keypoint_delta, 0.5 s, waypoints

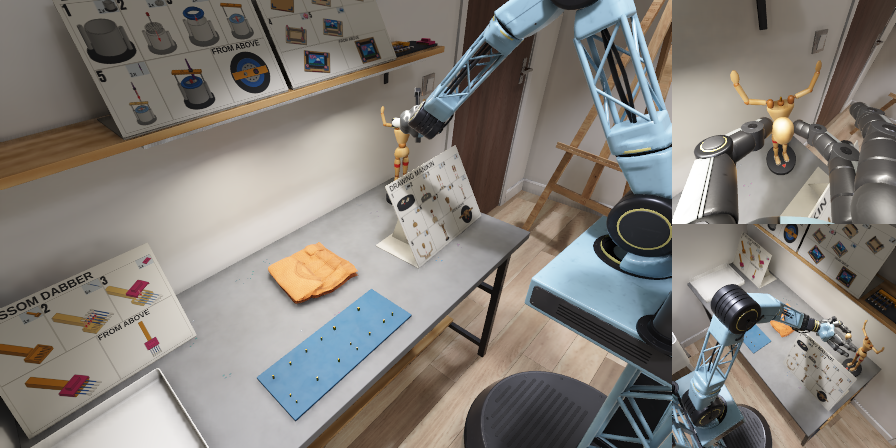R 237 494 1324, 0 36 93, 100 2 -1, 24, tips 0 -26 175, 30 94 176, 0 21 178, -30 94 177. Base. Camera 880, -3 57 82, 100 6 0

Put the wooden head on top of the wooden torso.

R499502600514499500484498501t500515495i500500500m500479491r500500500 B500500500
